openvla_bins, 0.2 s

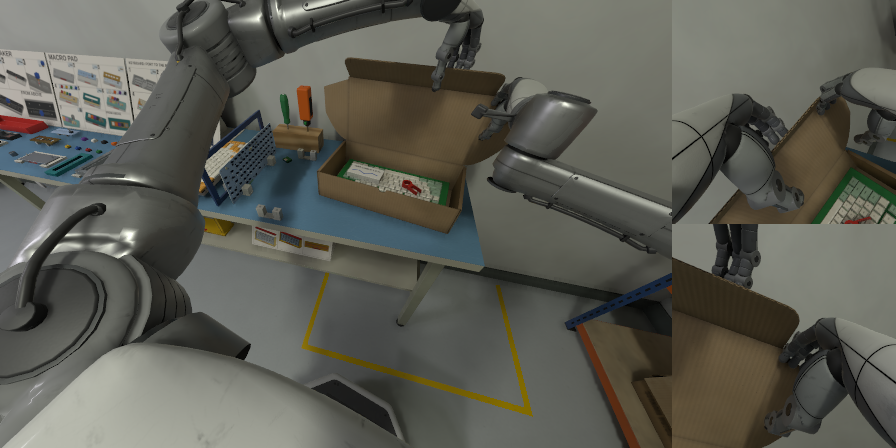R 366 -249 528, 9 0 100, 47 -88 -4, 69, tips 12 8 134, 25 92 136, 7 94 135, -11 95 131. L 247 -318 482, 14 58 80, -73 61 -30, 70, tips 12 -8 134, 25 -94 135, 7 -93 135, -11 -94 132. Base. Camera 481, 0 -67 -74

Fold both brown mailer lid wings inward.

128 128 128 128 128 128 188 128 128 128 128 129 128 128 128 128 128 128 128 127 130 129 128 128 128 135 128 128 128 128 128 128 128 128 128 128 128 128 128 128 128
